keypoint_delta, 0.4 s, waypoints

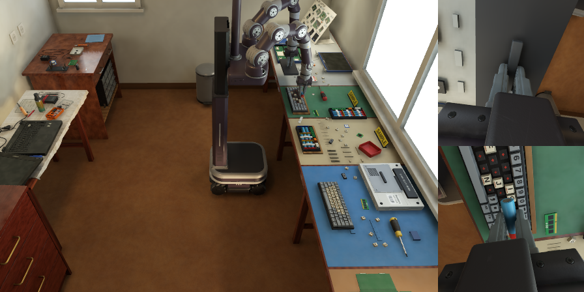R 570 1333 2056, 0 100 0, 100 0 2, 17. L 531 1304 2403, -1 100 -1, -100 -1 -3, 13. Base. Camera 1435, 0 66 75, 100 0 0

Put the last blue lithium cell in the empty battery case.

R500500499517500501483500500 L500499499513501501487501500 B488385500
